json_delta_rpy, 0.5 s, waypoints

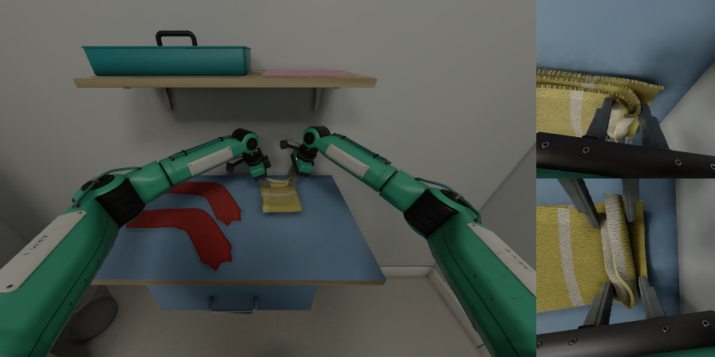R 776 -91 860, 16 34 -93, 97 12 21, 35. L 764 4 860, 22 -34 -91, 97 12 20, 35. Base. Head 0 33. Camera 145 -1 1283, 83 0 -55, 0 -100 0

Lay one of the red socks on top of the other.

{"right": {"position": {"x": -28.4, "y": 49.1, "z": 44.3}, "rotation": {"roll": -4.8, "pitch": 1.5, "yaw": 4.6}}, "left": {"position": {"x": 15.1, "y": 76.3, "z": 42.6}, "rotation": {"roll": 1.8, "pitch": 4.1, "yaw": 14.8}}, "base": {"forward": 0.0, "left": -0.1, "turn_left": 0.0}}
